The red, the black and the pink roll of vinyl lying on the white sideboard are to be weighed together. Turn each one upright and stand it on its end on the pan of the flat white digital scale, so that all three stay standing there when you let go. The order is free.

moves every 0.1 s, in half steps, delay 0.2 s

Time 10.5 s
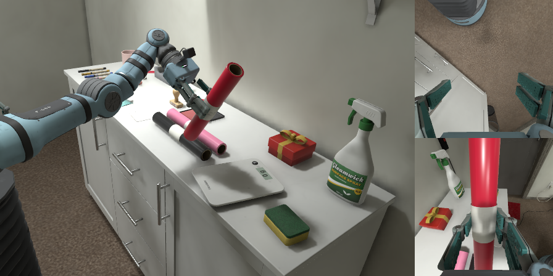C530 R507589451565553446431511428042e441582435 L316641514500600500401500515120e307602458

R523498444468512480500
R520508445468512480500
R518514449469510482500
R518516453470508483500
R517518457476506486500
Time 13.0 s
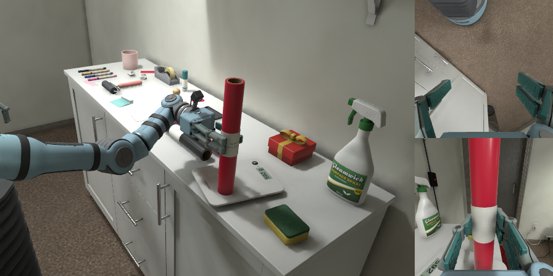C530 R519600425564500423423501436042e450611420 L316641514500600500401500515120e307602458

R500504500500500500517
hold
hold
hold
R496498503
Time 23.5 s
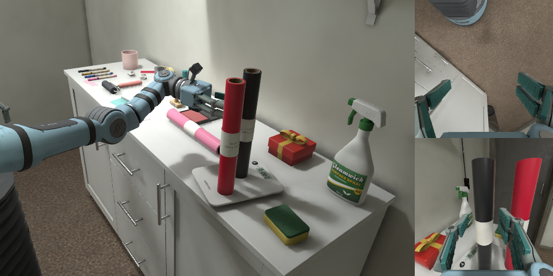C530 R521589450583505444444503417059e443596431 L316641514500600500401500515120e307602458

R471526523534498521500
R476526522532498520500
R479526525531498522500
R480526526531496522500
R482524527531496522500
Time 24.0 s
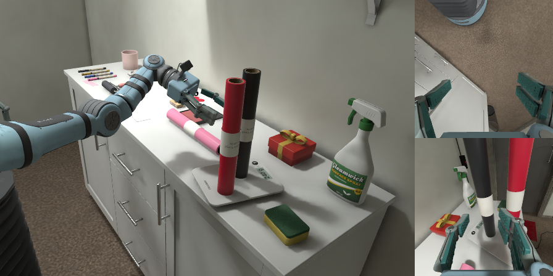C530 R512596458580534451443517419059e439593435 L316641514500600500401500515120e307602458

R486524529531496522500
R490524529531496522500
R490526529534496521500
R490524529534498521500
R492524530531496522500
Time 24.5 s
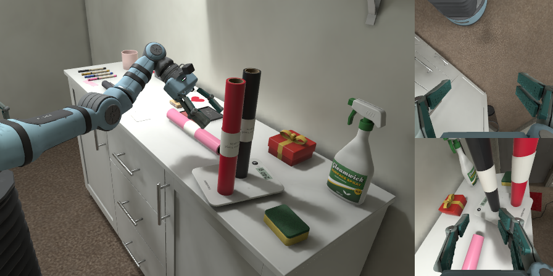C530 R508603465572562468441529424059e439589435 L316641514500600500401500515120e307602458

R489524530533496523500
R489524530533496523500
R489524530533496523500
R489524532532496520500
R489524530532496520500
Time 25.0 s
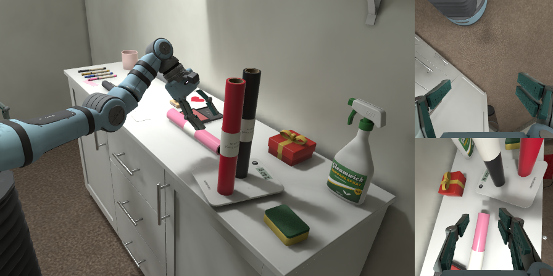C530 R505609474558581491436538433059e443589433 L316641514500600500401500515120e307602458

R489526532533496523500
R490526529531496522500
R493524528528496520500
R497524523522498515500
R500522518517500511500
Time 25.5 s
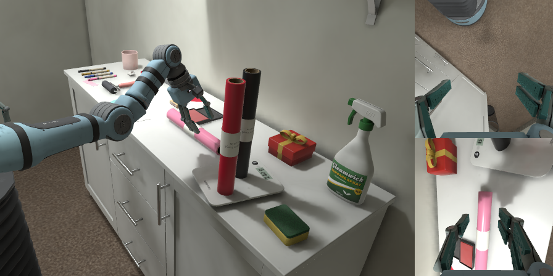C530 R502616482542589517430543443059e448592429 L316641514500600500401500515120e307602458

R502516510
R503510504504498502500
hold
R503502499
hold
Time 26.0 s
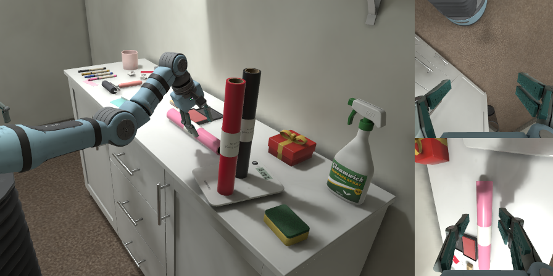C530 R502621486535590526428544447059e450595426 L316641514500600500401500515120e307602458

hold
R500498500
hold
R500502500500500500493
R505512503
R511524505
R515534510
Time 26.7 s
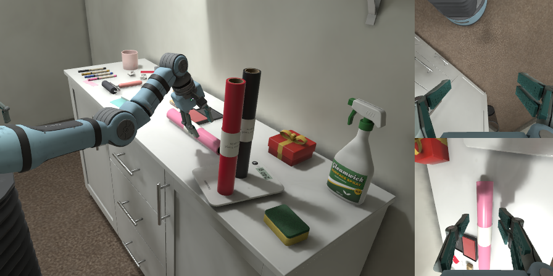C530 R502621486535590526428544447057e450595426 L316641514500600500401500515120e307602458

R517540511500498500500
R515538510
R513532511
R511524510
R508518506
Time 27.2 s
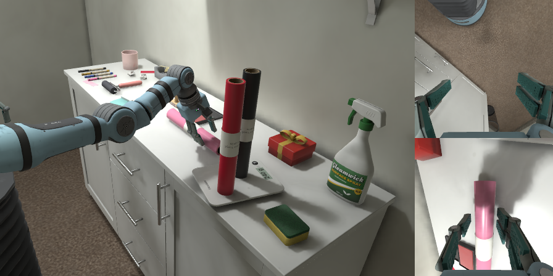C530 R506631488535590526428543446052e450592427 L316641514500600500401500515120e307602458

hold
R501502503
R499500502
hold
hold
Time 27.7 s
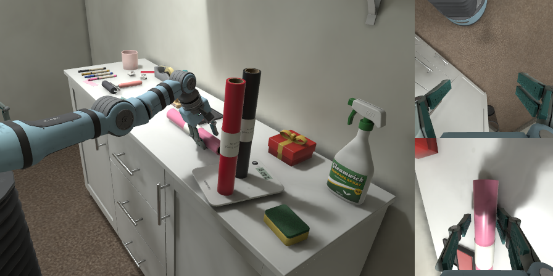C530 R507634489535590526428544446052e450588428 L316641514500600500401500515120e307602458

R500498500500500500460
R500498500500500500460
R500500500500500500460
R500500500500500500460
R498498499500500500490
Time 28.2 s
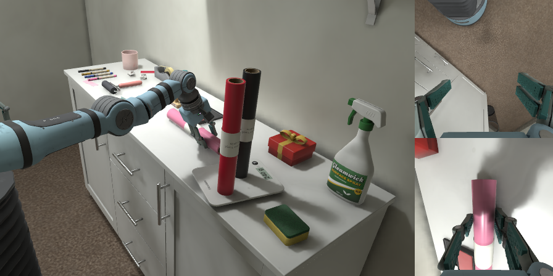C530 R507634489535590526428544446042e449588428 L316641514500600500401500515120e307602458

R496480496500500500490
R495458493500500500490
R494434486496500496500
R493418479489498490500
R493406470483500485500
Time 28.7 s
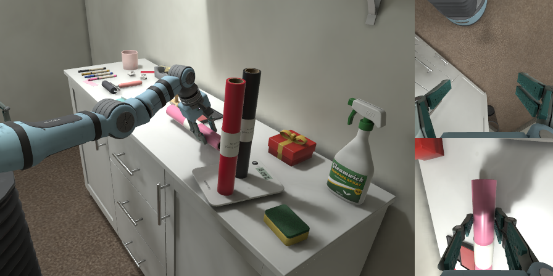C530 R507628488535590526428544446042e450590427 L316641514500600500401500515120e307602458

R495406460478502482500
R498408454472504480500
R497410452470504479500
R496422454471506477500
R497428456471506477500
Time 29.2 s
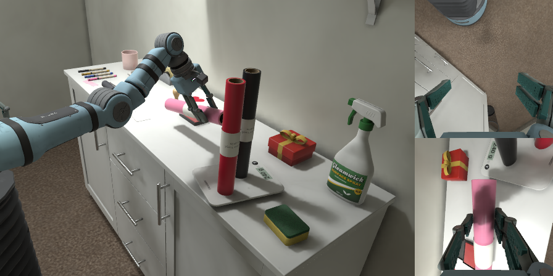C530 R506605479549587509436543437042e447584430 L316641514500600500401500515120e307602458

R498438459469506476500
R496444462469504476500
R496448467471504477500
R496450467470504479500
R496448467469504478500
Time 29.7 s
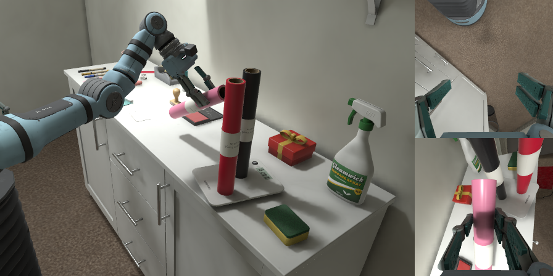C530 R505588468566573486442538428042e442580434 L316641514500600500401500515120e307602458

R495450469471504477500
R495452469470506479500
R495454469469508478500
R498460472469506478500
R498468472470506479500
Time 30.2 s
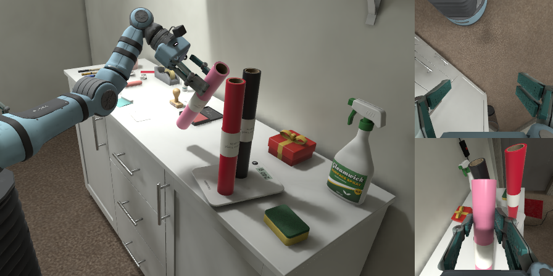C530 R504575460578553466446528420042e437580437 L316641514500600500401500515120e307602458

R498478472469506481500
R499488475467508481500
R498496477465508481500
R498502477467506481500
R498508477470506483500
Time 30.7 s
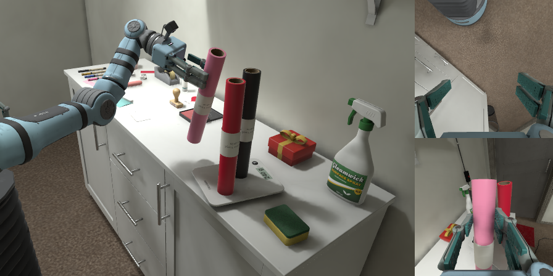C530 R503569454583526450446514417042e435587437 L316641514500600500401500515120e307602458

R499514479474506485500
R503518481479504488500
R505518485485504490500
R504512491
R500504496
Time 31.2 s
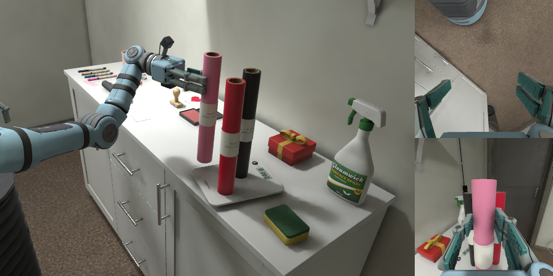C530 R504572448583502444444501417042e436602434 L316641514500600500401500515120e307602458

hold
hold
hold
hold
R510500494
R518504486
